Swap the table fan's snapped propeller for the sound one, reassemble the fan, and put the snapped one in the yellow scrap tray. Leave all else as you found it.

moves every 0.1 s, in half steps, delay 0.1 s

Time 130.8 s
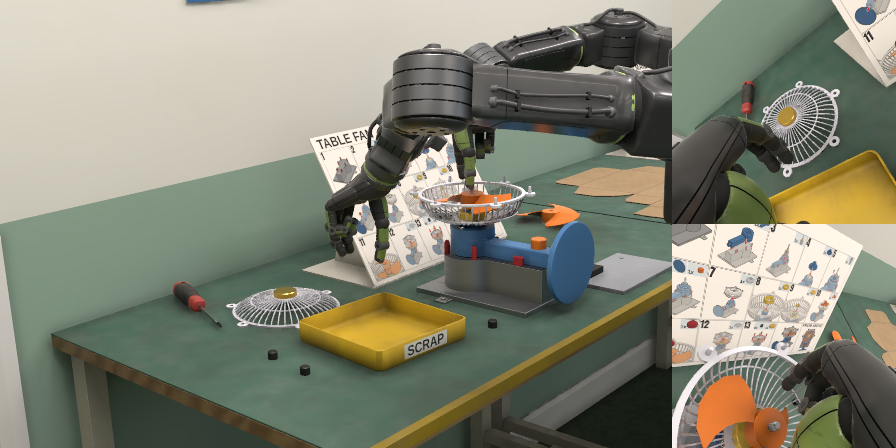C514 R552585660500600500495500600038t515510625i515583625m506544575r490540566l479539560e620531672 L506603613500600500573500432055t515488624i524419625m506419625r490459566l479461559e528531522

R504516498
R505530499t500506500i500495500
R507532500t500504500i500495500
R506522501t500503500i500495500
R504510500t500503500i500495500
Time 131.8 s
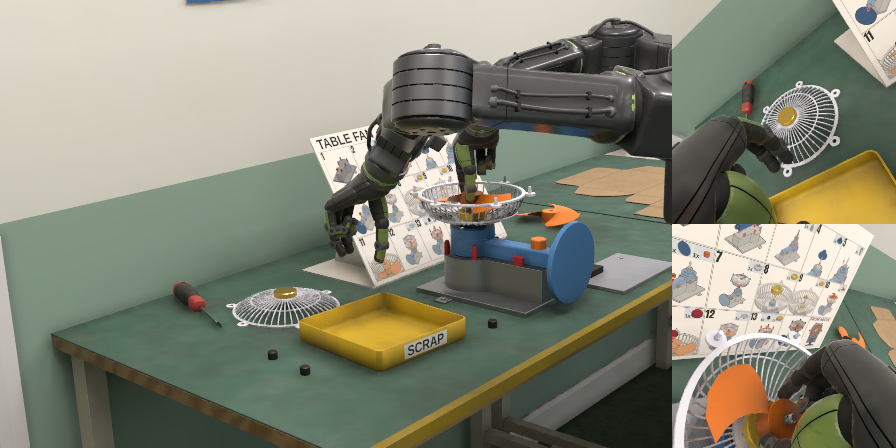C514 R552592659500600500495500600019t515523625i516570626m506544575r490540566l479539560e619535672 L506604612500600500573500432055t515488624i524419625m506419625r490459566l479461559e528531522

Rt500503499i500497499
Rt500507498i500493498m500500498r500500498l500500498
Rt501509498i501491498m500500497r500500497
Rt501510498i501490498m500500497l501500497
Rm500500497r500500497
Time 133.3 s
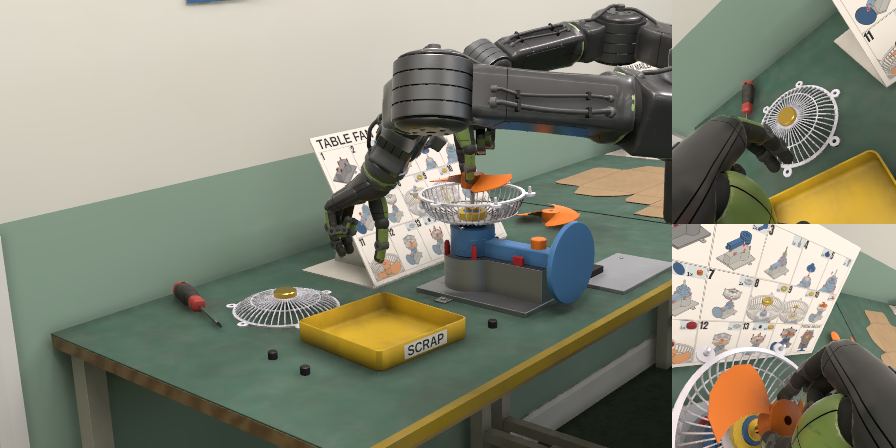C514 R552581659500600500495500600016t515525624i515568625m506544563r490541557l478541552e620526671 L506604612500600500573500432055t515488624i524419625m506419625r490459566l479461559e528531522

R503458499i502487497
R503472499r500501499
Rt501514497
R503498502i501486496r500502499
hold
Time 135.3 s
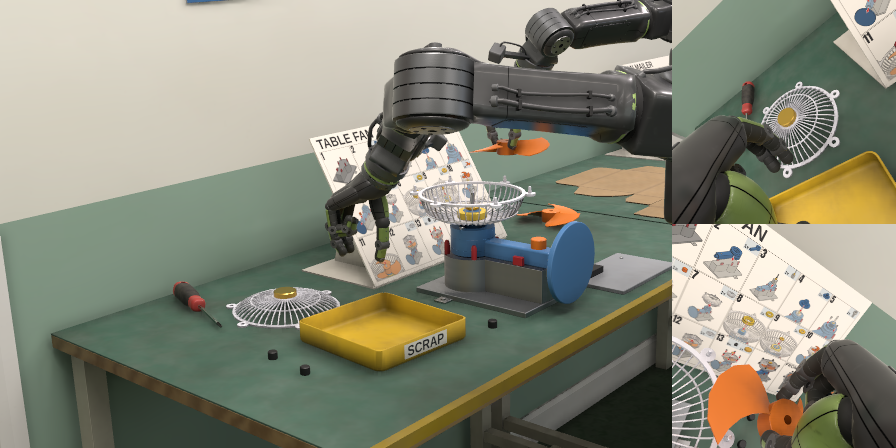C514 R576575689500600500439500579016t515525624i516567626m506545563r490543556l478542551e665525696 L506603612500600500573500432055t515488624i524419625m506419625r490459566l479461559e528531522

R572544581500442500500e630548518
R565574567500446500500
R557596553500452500500
R550604544500458500500
R548604543499466502500
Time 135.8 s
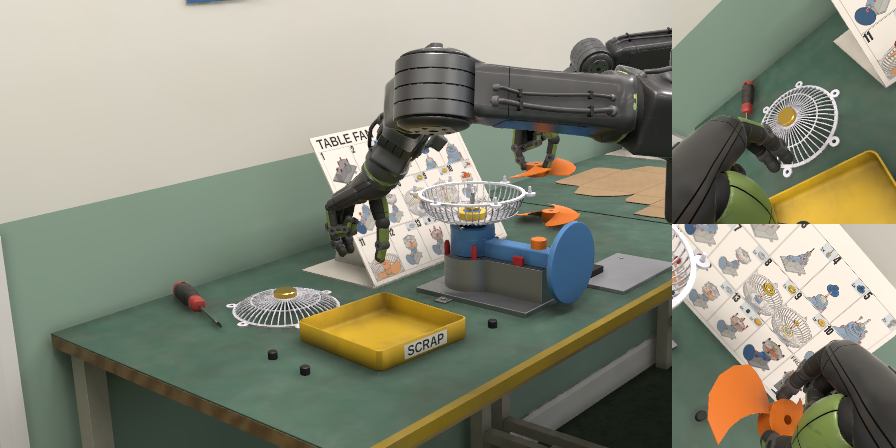C514 R593596707500600500409500541016t515525624i516567626m506545563r490543556l478542551e691539698 L506603612500600500574500432055t515488624i524419625m506419625r490459566l479461559e528531522

R554602547499472502500
R554598549502478501500e527532493
R553594548502482501500e518528494
R542586535500488500500e507526497
R524574519e496524500
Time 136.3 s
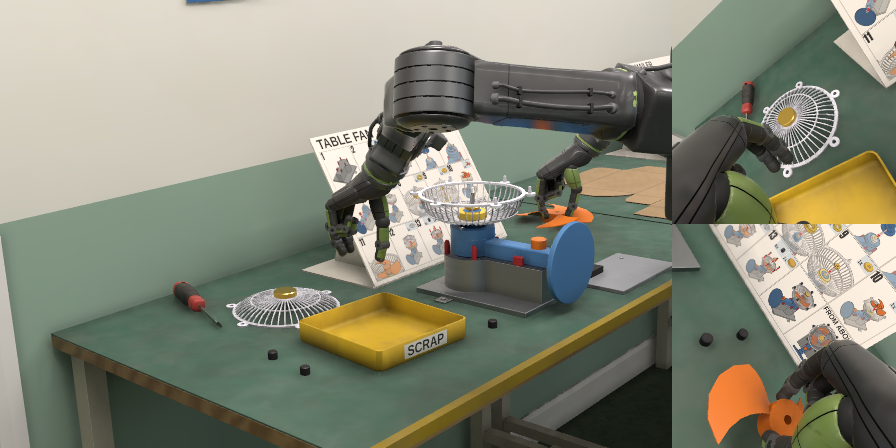C514 R606623720500600499403500523016t515525624i516567626m506545563r490543556l478542551e698549696 L506603613500600500573500432055t515488624i524419625m506419625r490459566l479461559e528531522

R509548505502498501500e486518503
R503524499
R501506498
Rt502516496
hold
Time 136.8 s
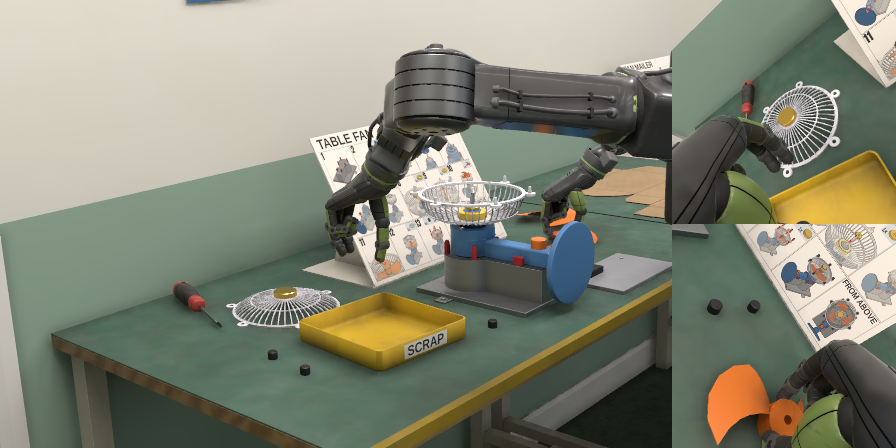C514 R607630721499600500402499522016t515525624i516567626m506545563r490543556l478542551e697551697 L506603612500600500574500432055t515488624i524419625m506419625r490459566l479461559e528531521

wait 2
Rt502512498i501488497
Rt501504499i500496499
R501496498t500499500i500501500
R501494498t500497500i501503500
R501480498t500495500i501505500
R501462498t500485500i500516500m500499505r500498503l500498504
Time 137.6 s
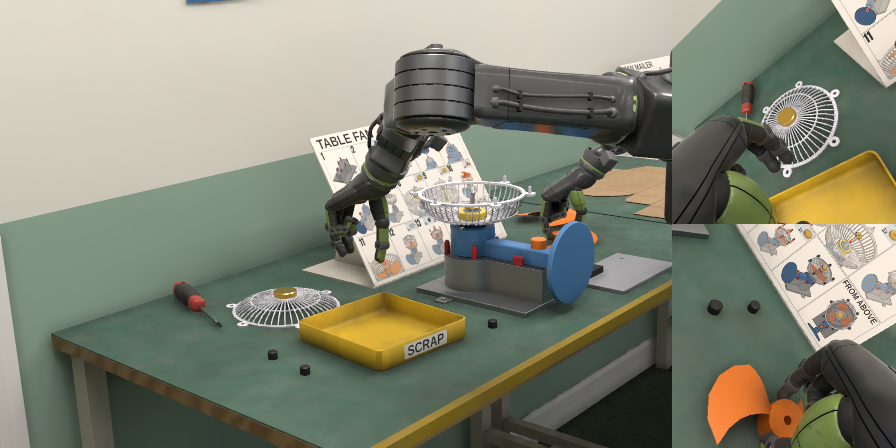C514 R607628721500600500402500522021t515522624i516571626m506545563r490543556l478542551e697550697 L506604613500600500574500432055t515488624i524419625m506419625r490459566l479461559e528531522

R501452498t500488500i499513500m500499506r500496505l500499503
R499450497m500500506r500499505l501498506
R501456498t500498500m500500506r500499503l501500503
R500464500m500500505r500500502l500500503
R501478498m500499504r500500502l500500502
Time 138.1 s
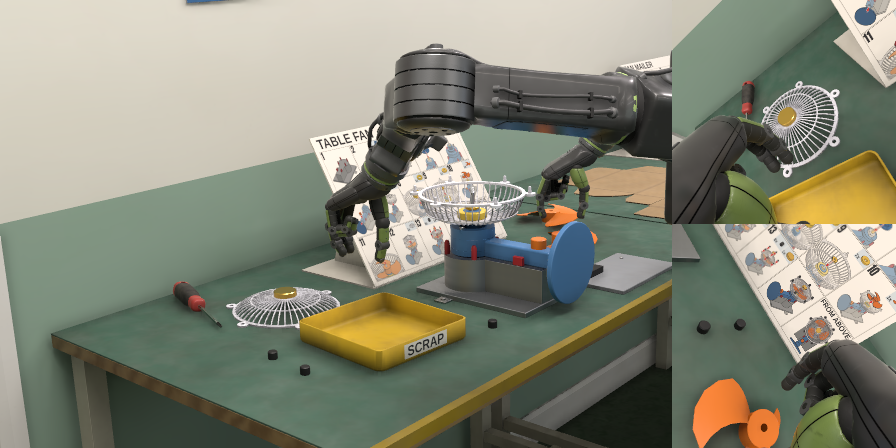C514 R607617721500600500402500522038t515510625i515583626m506544572r490540562l478540557e700547696 L506603612500600500574500432055t515488624i524419625m506419625r490459566l479461559e528531521

Rr500500502
Rm500500501r500500502
Rr500500502l501500501
Rr500500502
Rr500500502
R499498497l500499501
R498498496
hold
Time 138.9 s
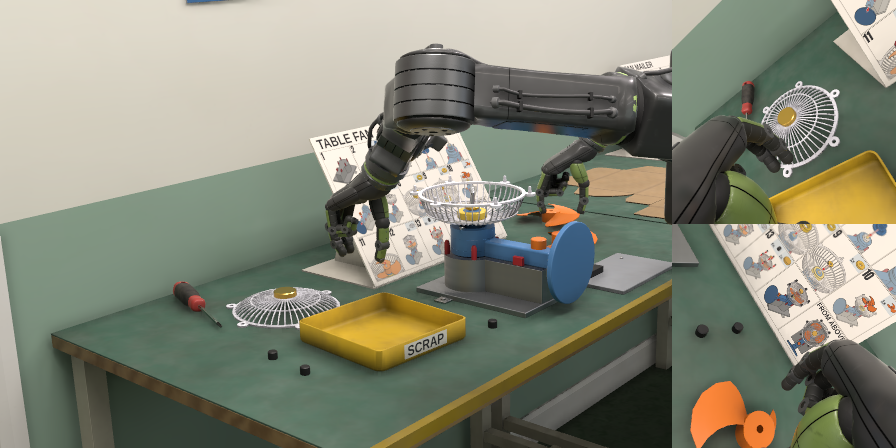C514 R607616721500600500402500522038t515510625i515583626m506544574r490540566l479539559e700547696 L506603613500600500573500432055t515488624i524419625m506419625r490459566l479461559e528531522

hold
hold
B500498505
B500493519
B501487537
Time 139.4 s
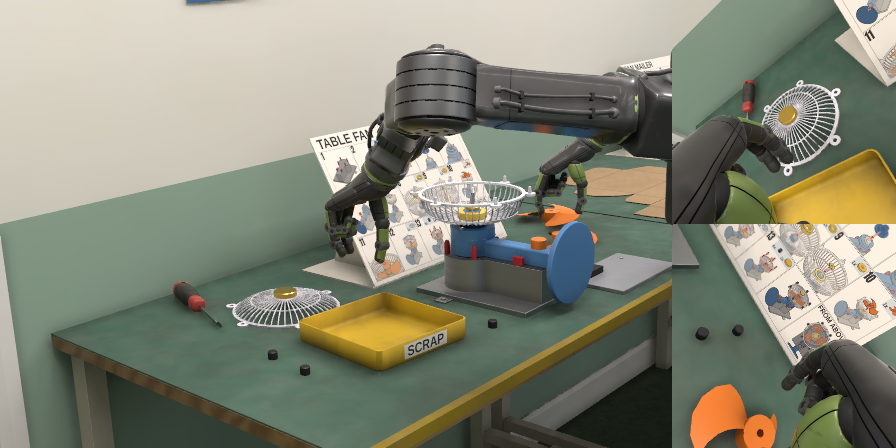C514 R604616721500600500402500520038t515510625i515583626m506544574r490540566l479539560e698547698 L506604610500600500575500434055t515488624i524419625m506419625r490459566l479461559e530531520

B502483548
B502483550
B501486541
B501491524
hold
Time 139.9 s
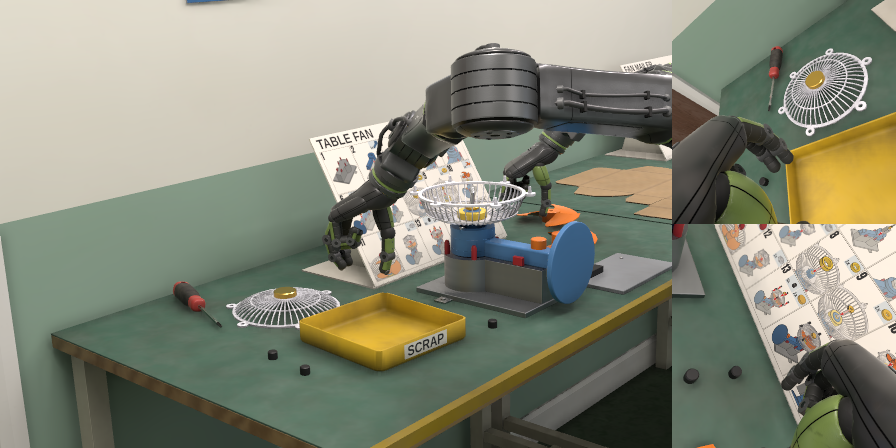C514 R586616719500600500400500504038t515510625i515583626m506544574r490540566l479539560e683547711 L507603595500600500584500446055t515488624i524419625m506419625r490459566l479461559e544531508

hold
hold
hold
hold
hold
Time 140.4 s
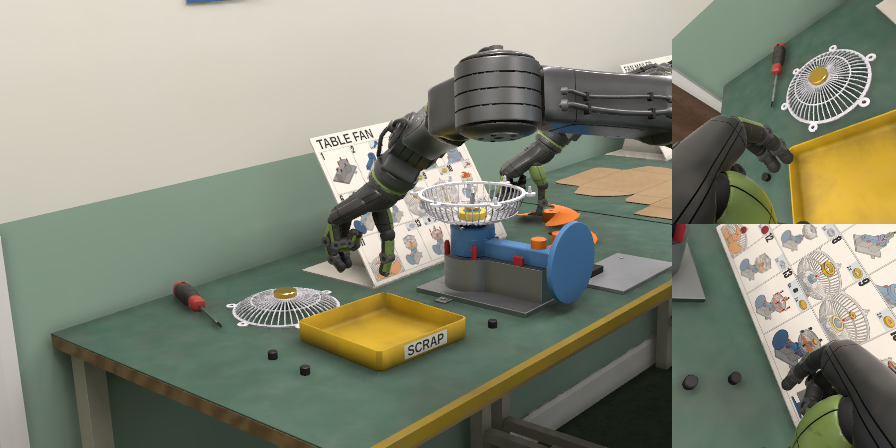C514 R586616719500600500400500504038t515510625i515583626m506544574r490540566l479539560e683547711 L506604594500600500584500446055t515488624i524419625m506419625r490459566l479461559e544531508

R511500516500508500500
R520500536500518500500
R533502562500528500500
R542504581500534500500
R546506591500534500500
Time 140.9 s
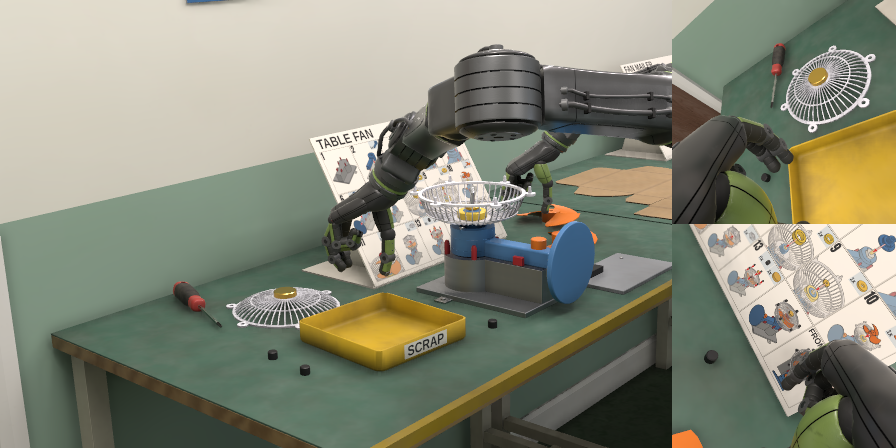C514 R592617732500600500403500523038t515510625i515583626m506544574r490540566l479539560e687547710 L506603594500600500584500446055t515488624i524419625m506419625r490459566l479461559e544531508

R549506597500534500500
R550502598500530500500e504496500
R550496596503526499500
R550492596503524499500
R552494592500522500500
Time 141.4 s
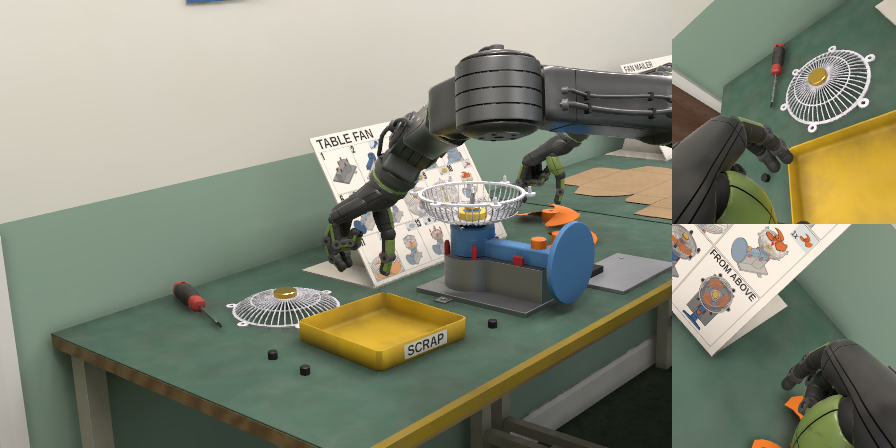C514 R606618759500600500413500549038t515510625i515583626m506544574r490540566l479539560e689548710 L506603594500600500584500446055t515488624i524419625m506419625r490459566l479461559e544531508

R543506575500518500500
R531516556503514499500
R516524531
R506528509
R501516498500500500500
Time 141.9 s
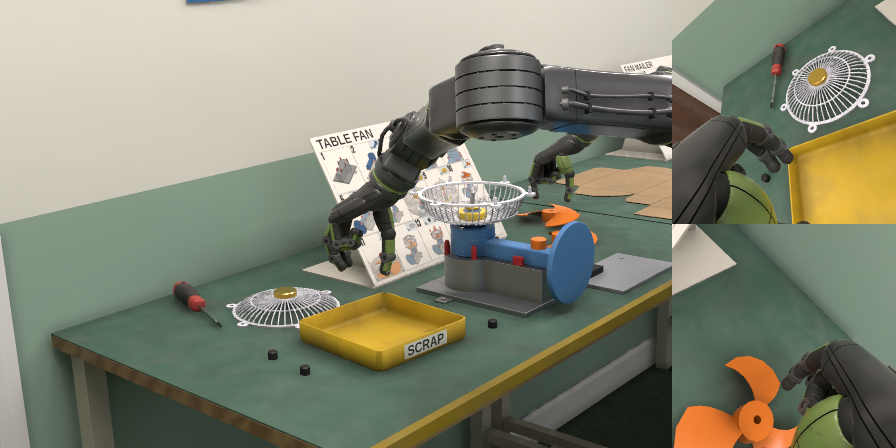C514 R613623773500600500418500558038t515510625i515583626m506544574r490540566l479539560e685551710 L506603594500600500584500446055t515488624i524419625m506419625r490459566l479461559e544531508

hold
R499498497
hold
R501500498t500504500i500495500
R502512497500502500500
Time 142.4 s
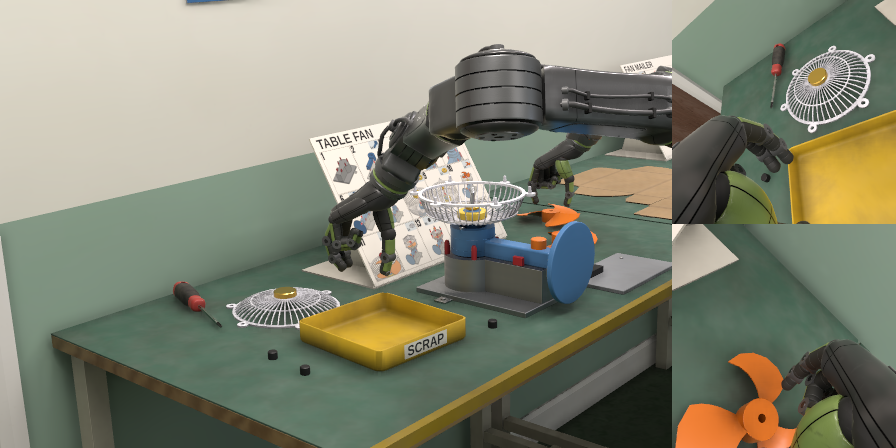C514 R613624773500600500418500558037t515511625i515583626m506544574r490540566l479539560e684552710 L506603594500600500584500446055t515488624i524419625m506419625r490459566l479461559e544531508

R503524495502504501500t500504500
R502524497t500503500i500495500
R501516498t500504500i500495500
R499508497i500495500
Rt500504500i500495500
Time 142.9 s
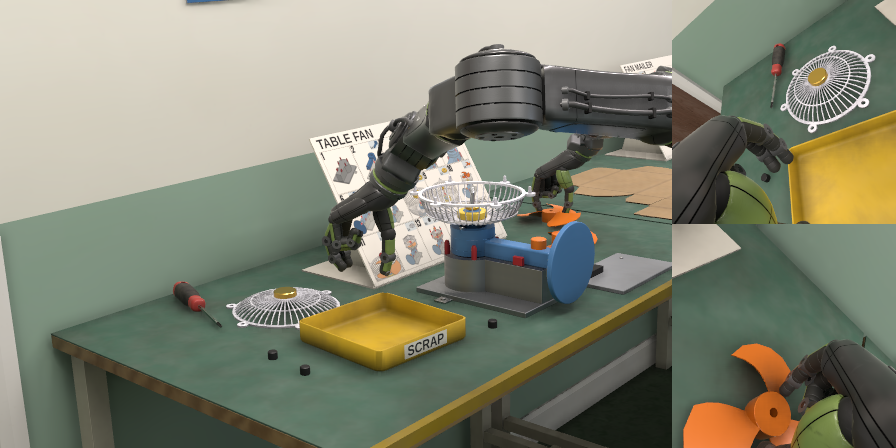C514 R613630772500600500419500559027t515516625i515575626m506544574r490540566l479539560e684554710 L506603594500600500584500446055t515488624i524419625m506419625r490459566l479461559e544531508

R500498496t500504500i500494500
Rt500505500i500494500
Rt500505500i500494500
Rt500502500i500499500
Rt500506499i500493498r500500499l500500499
Rt501512497i501487496m500500497r500500497l501500498
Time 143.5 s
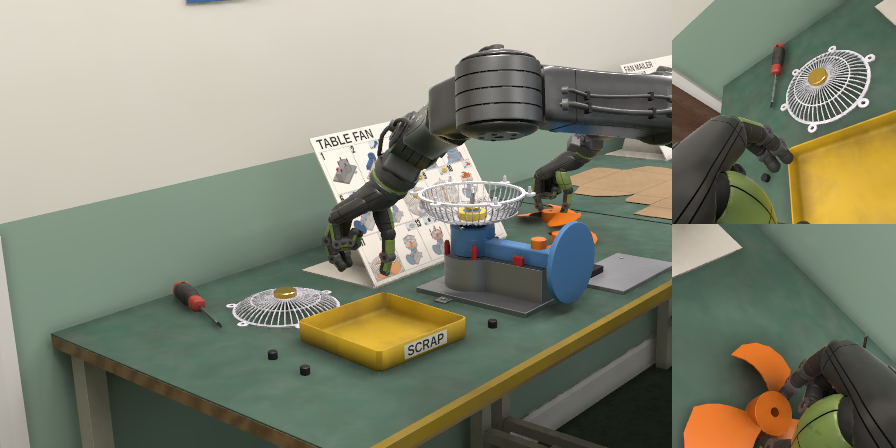C514 R613630772500600500419500559021t515520625i515570626m506544574r490540566l479539560e684554710 L506603594500600500584500446055t515488624i524419625m506419625r490459566l479461559e544531508

Rt501516496i502483495l501500497
Rt501516496m500500497r500500497
Rt501517496m500500497r500500497l501500497
Rt501510498i501491498m500500497r500500497
Rt501505499i501495499m500500497r500500497l501501498
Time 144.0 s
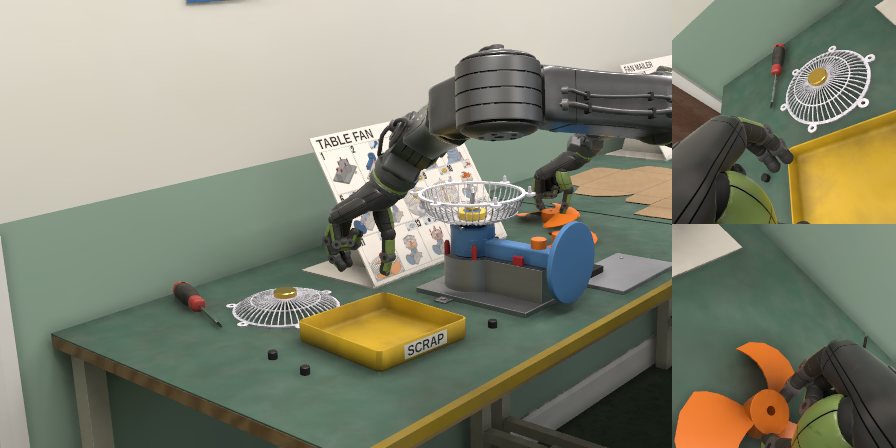C514 R613630772500600500419500559016t515524624i515566625m506544570r490540562l479539556e684554710 L506603594500600500584500446055t515488624i524419625m506419625r490459566l479461559e544531508

Rm500500497r500500497l500500498
Rm500500497l500501498
R501494498t500506499m500500497r500501498
R501480498
R500466496
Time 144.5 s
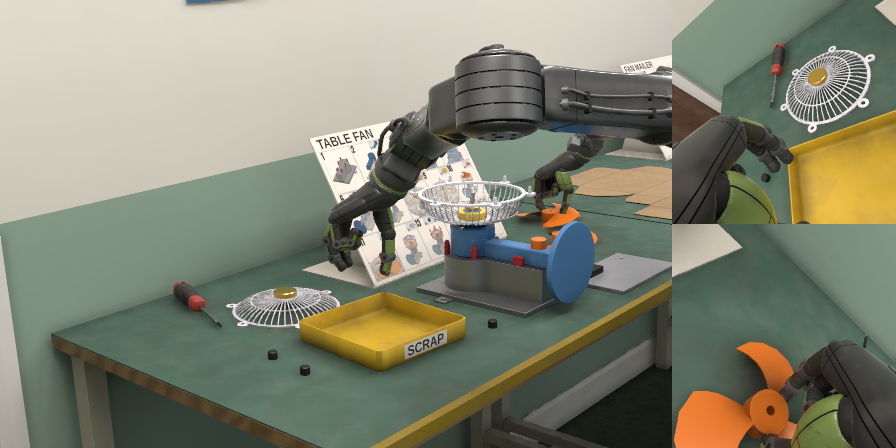C514 R613630772500600500419500559017t515523624i516566625m506544565r490541558l479540553e684553710 L506603594500600500584500446055t515488624i524419625m506419625r490459566l479461559e544531508

R508460484m500501500r499501499l500501499
R516460470e537472497
R522460452
R523460439t501508499i501493499m500500499r500501499
R520468447t501510498i501491498l500501499
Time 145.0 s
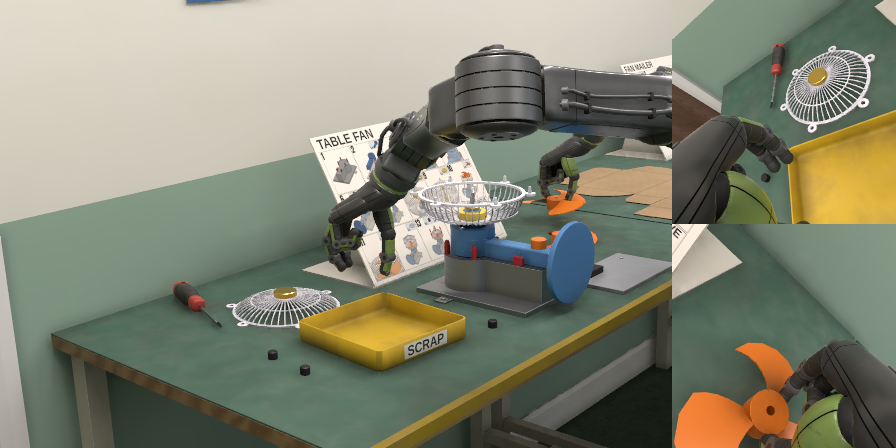C514 R616620765500600501419499559017t515523624i516566625m506545565r490542557l479541552e697547708 L506603594500600500584500446055t515488624i524419625m506419625r490459566l479461559e544531508

R516480463498500499500t501511498i501489497r500501499
R507490481t501512498i501488497m500500499r500501499
Rt501510498i501489497
Rt500505499i501495499
hold
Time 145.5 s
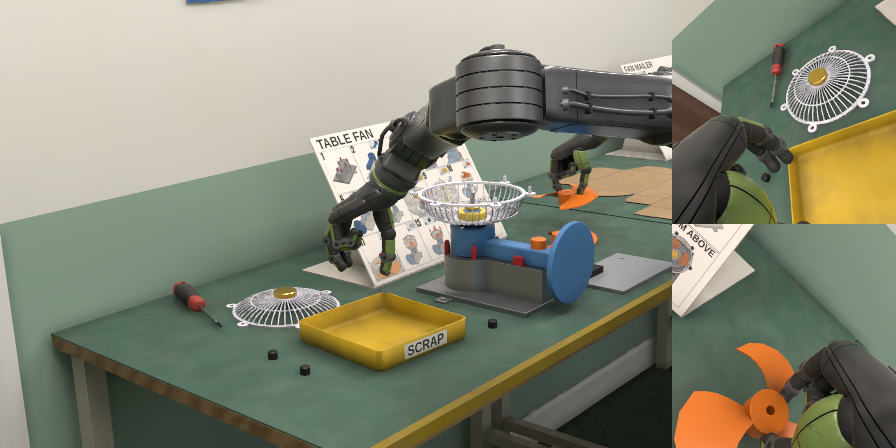C514 R619616758500600500419500559016t515524624i515566625m506545563r490543556l478542551e701546707 L506603594500600500584500446055t515488624i524419625m506419625r490459566l479461559e544531509

R502496497m500500501r500500501 B500501499
Rt500506499l500499501 B500504489
B499510472
B499515456
B500518450
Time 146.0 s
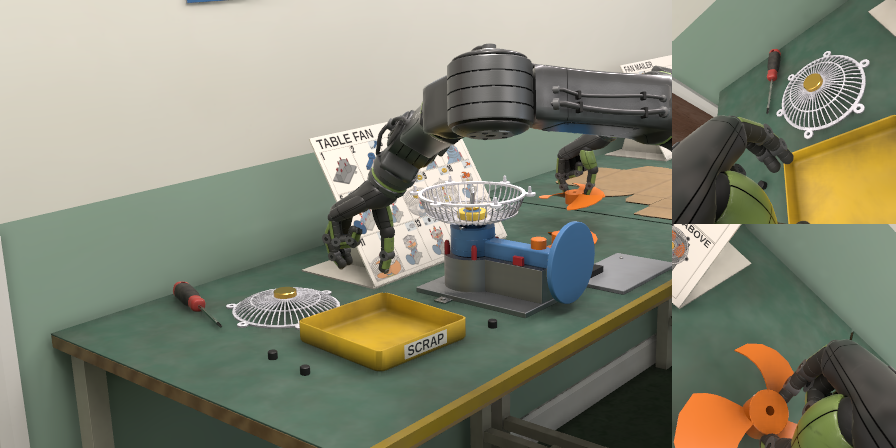C514 R628617758500600500423500563017t515523624i516566625m506545564r490543557l478541552e709546699 L506603601500600500581500442055t515488624i524419625m506419625r490459566l479461559e537531513

B500517453
B499512467
B499505485
hold
hold
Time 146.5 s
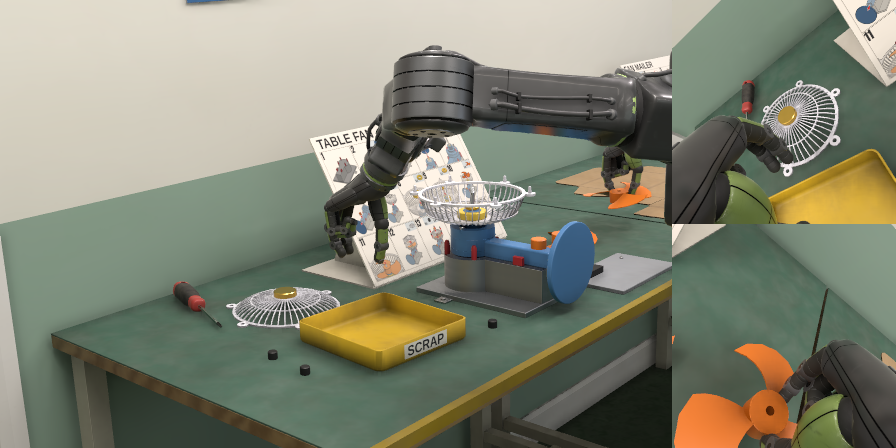C514 R646616753500600500431500572017t515523624i516566625m506545564r490543557l478541552e718546689 L506604612500600500573500432055t515488624i524419625m506419625r490459566l479461559e528531522

hold
hold
hold
hold
hold
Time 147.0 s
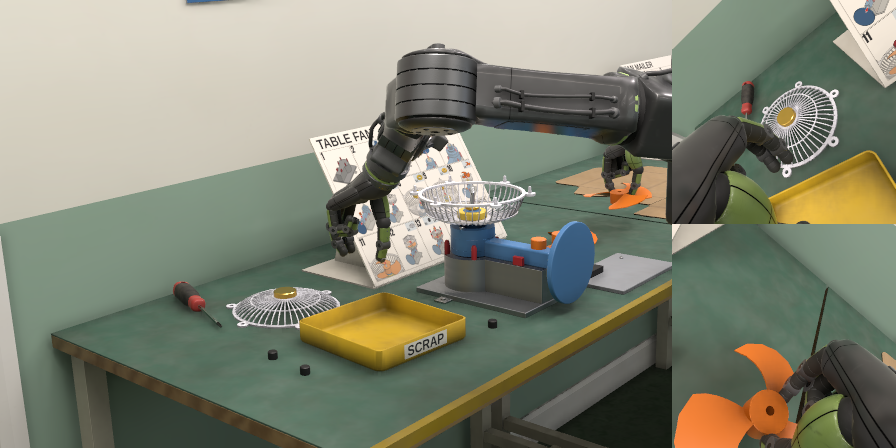C514 R646616754500600500431500572017t515523624i516566625m506545564r490543557l478541552e718546689 L506603612500600500574500432055t515488624i524419625m506419625r490459566l479461559e528531521

hold
R484488483
R465476465
R444462445500498500500
R429454431t501507499i500494499
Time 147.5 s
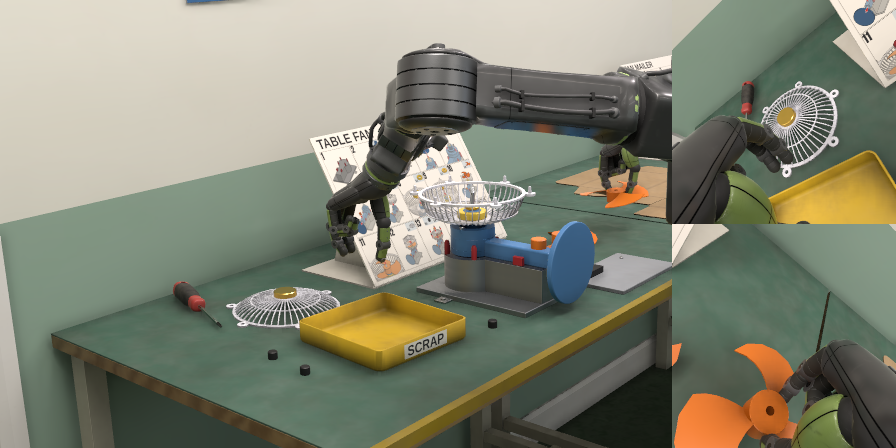C514 R641613749500600500431500572017t515523624i516566625m506545564r490543557l478541552e718546689 L506603613500600500574500432055t515488624i524419625m506419625r490459566l479461559e528531521

R420450423500498500500
R419450421500498500500t502509499i501492498r500500499
R418448420500496500500t502510498i502490497m500500499l501501499
R419448421t501511498i502488497e453482520
R421448422500492500500t501513497i502487496e447478522
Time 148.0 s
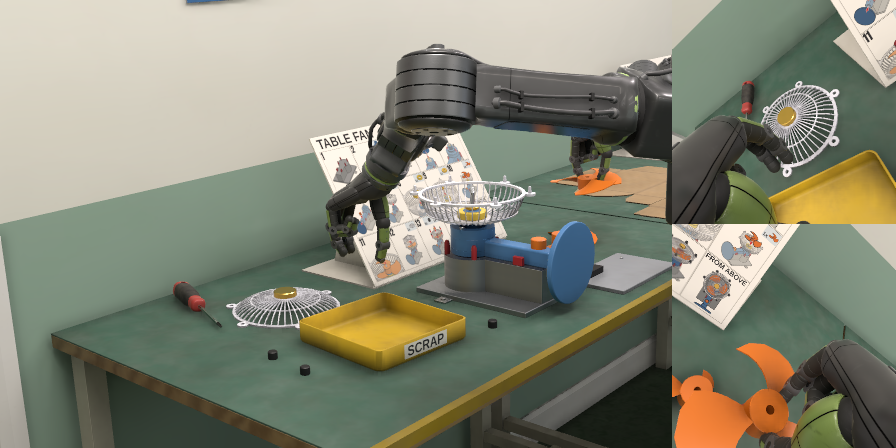C514 R619600728500600500429500571016t516524624i515566625m507545563r490543557l478541551e709543693 L506603612500600500574500432055t515488624i524419625m506419625r490459566l479461559e528531521

R424446421500486500500t501514496i502486496e444476520
R425444419498480499500
R426442418500476500500t500516496i502485496
R429442420500474500500t500513498i501487497
R429444420498472499500t500508499i501492498r500501499
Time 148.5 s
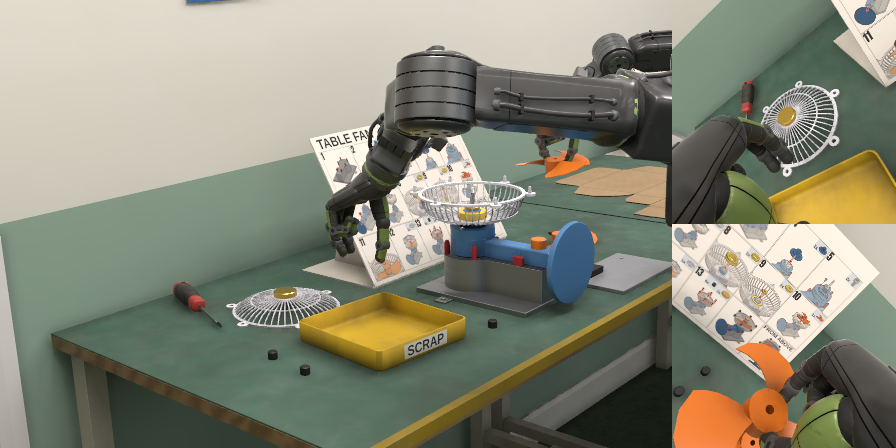C514 R598585706500600500418500558016t515524624i515566625m507545563r490543556l478542551e693537697 L506603612500600500574500432055t515488624i524419625m506419625r490459566l479461559e528532521

R428442419500468500500t500506499i501493498
R426444418499466502500m500500501r499500500e423468503
R426452418499468502500l500499501e424466498
R424460417500468500500i501493499r500499501
R425484419500468500500
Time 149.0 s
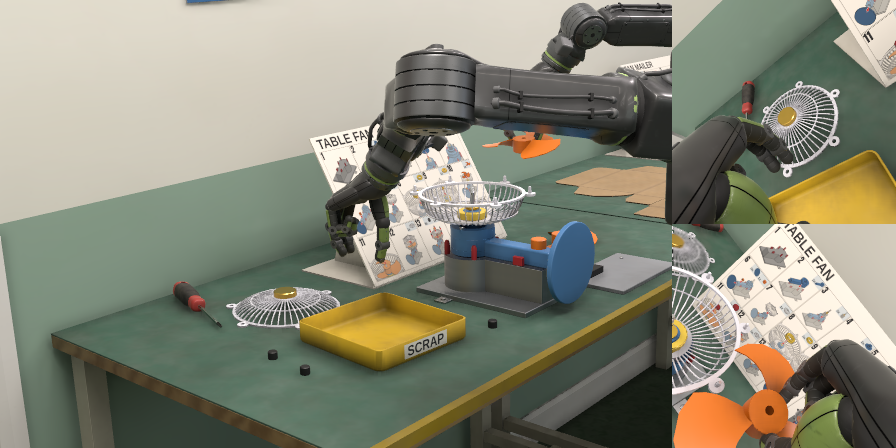C514 R578571684500600500405500531017t515523624i515566625m507545564r489543556l478541551e672528697 L506603612500600500573500432055t515488624i524419625m506419625r490459566l479461559e528531521

R425508424499468502500
R424528428499470502500t500508499i501492498
R428534433499472502500t500510498i501490497e418514481
R444528450499478502500t501511498i502489497r500501499l500501499
R464518467501484503500t501513497i502488497m500500499
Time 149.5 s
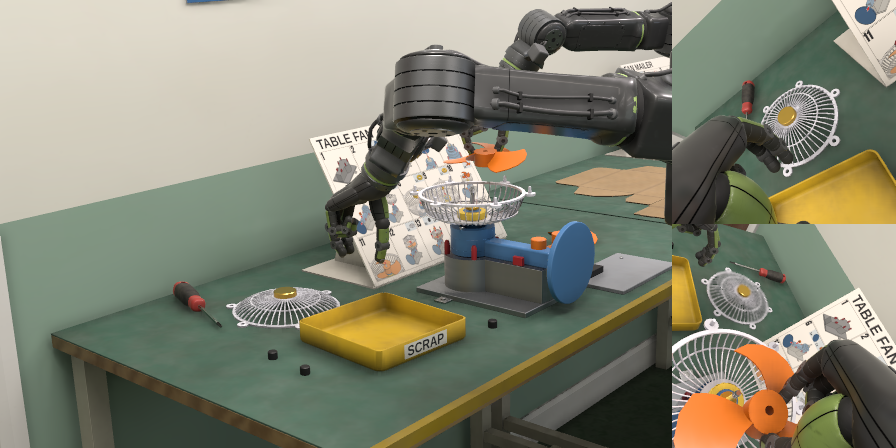C514 R557576664501600500400501503016t515523624i515566625m507545564r490542557l478541552e650531693 L506604612500600500574500432055t515488624i524419625m506419625r490459566l479461559e528531521

R486508484t501511497i501490497
R500500496t501510498i501491498
Rt501507499i501493499
Rm500500501l501500501
R502498501i501493498r500499501
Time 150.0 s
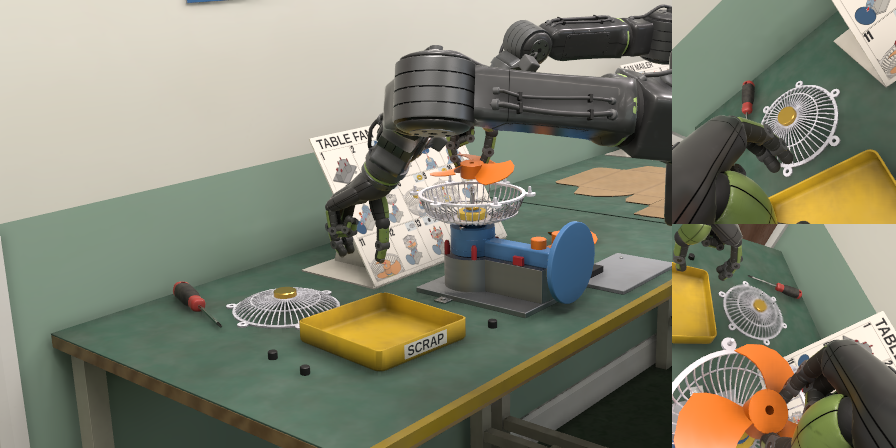C514 R554578660500600500400500498016t515524624i515566626m507545563r490543556l478542551e648532692 L506603612500600500574500432055t515488624i524419625m506419625r490459566l479461559e528531521

Rt500507499
R503500502497500501500
R504504505493500500500
R503506507490500501500
R504510509487500502500
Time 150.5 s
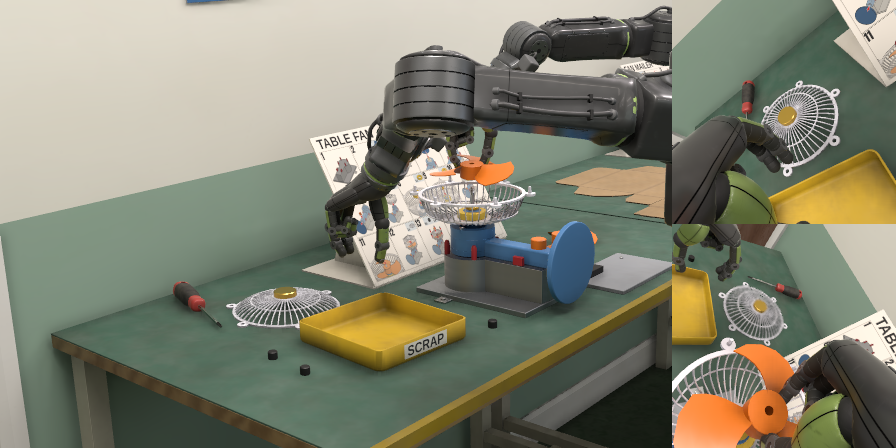C514 R553579661500600497400500498017t515523624i515566625m507545564r490542557l478542552e649534693 L506604612500600500574500432055t515488624i524419625m506419625r490459566l479461559e528531521

R504514509489500503500
R504516505492500502500
R503514502495500501500
R502506501
R500502500
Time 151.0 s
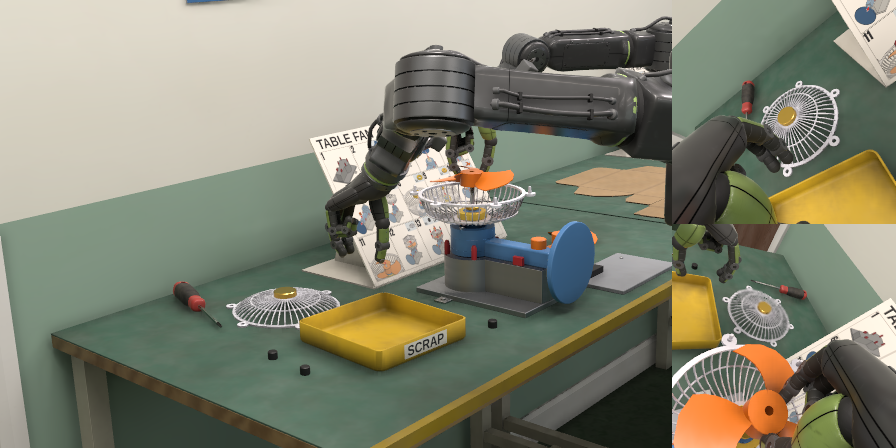C514 R553583662498599489400498498017t515523624i515566625m507545564r490542557l478542552e651538694 L506604612500600500574500432055t515488624i524419625m506419625r490459566l479461559e528531521

R501500498
hold
R505498499
hold
R506500501
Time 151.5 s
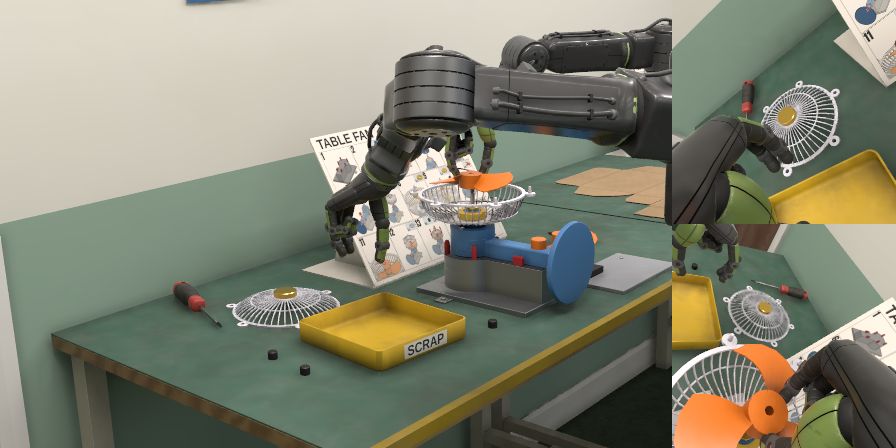C514 R553583662498599489400498498017t515523624i515566625m507545564r490542557l478542552e651538694 L506604612500600500574500432055t515488624i524419625m506419625r490459566l479461559e528531521

R503500502
R502502501
R501500498
hold
R503498499
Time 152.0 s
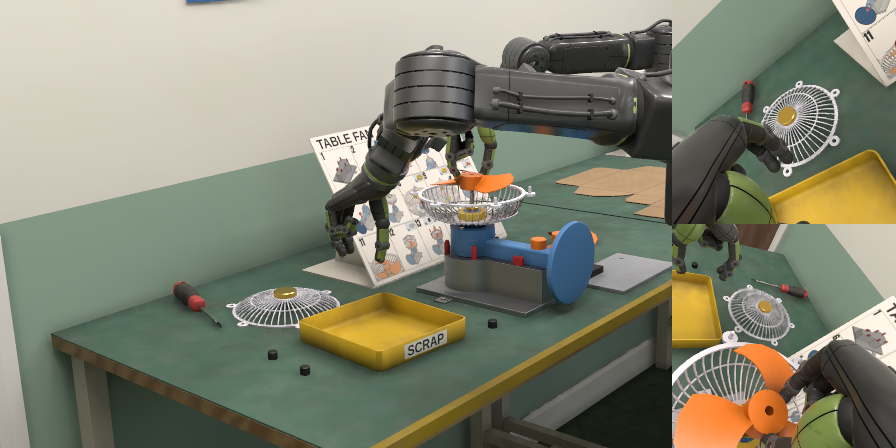C514 R553584662498599489400498498017t515523625i515566625m507545564r490542557l478542552e651539694 L506604612500600500574500432055t515488624i524419625m506419625r490459566l479461559e528531521

R503498499
hold
hold
hold
R504498500
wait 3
R504500500
R504504500
R503504499
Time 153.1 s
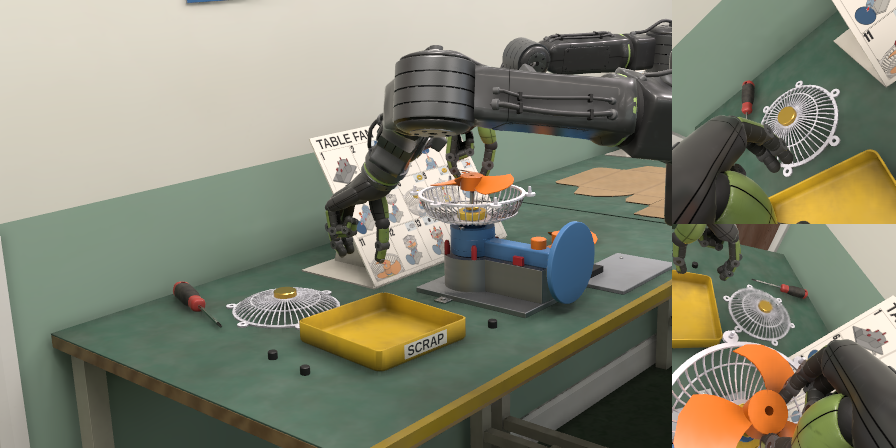C514 R554585662498599489400498498017t515523625i515566625m507545564r490542557l478542552e651539694 L506604612500600500574500432055t515488624i524419625m506419625r490459566l479461559e528531521

R503502499
R502502501
R502502501
Rt502508499m500500501l500499500
R504498498
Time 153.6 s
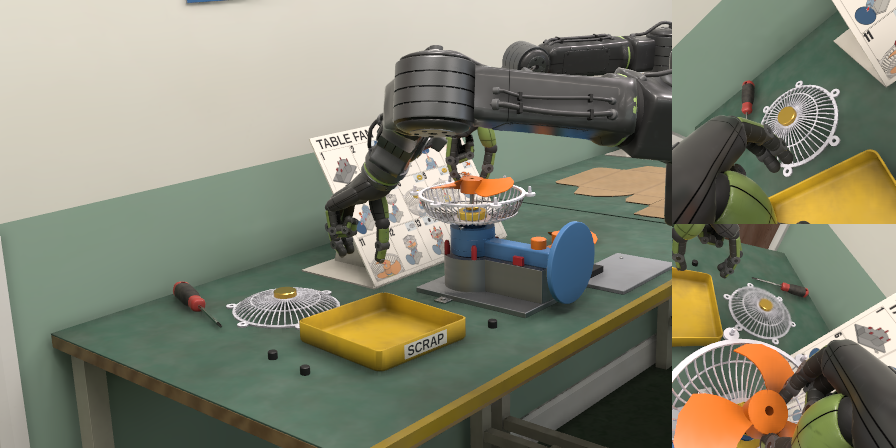C514 R554586662498599489400498498017t515523625i515566625m507545564r490542557l478542552e651539694 L506604612500600500574500432055t515488624i524419625m506419625r490459566l479461559e528531521

R504498498
hold
R504498500
hold
R503498502
